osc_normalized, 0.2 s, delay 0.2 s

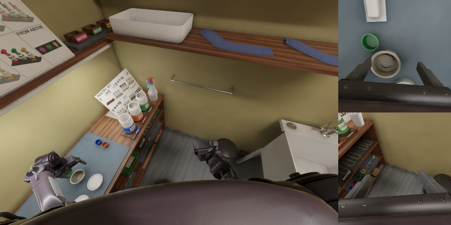R 357 -238 987, 79 0 -62, 0 -100 0, 104. L 337 564 861, 0 0 -100, 63 -78 0, 100. Base. Head -7 53. Camera 118 -9 1650, 61 -7 -79, -12 -99 0

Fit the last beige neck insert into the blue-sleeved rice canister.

[0.013, 0.002, -0.004, 0.000, 0.000, 0.000, -0.89, 0.011, 0.002, -0.006, 0.000, 0.000, 0.000, -0.82, 0.006, 0.000, 0.000, 0.000, 0.000]
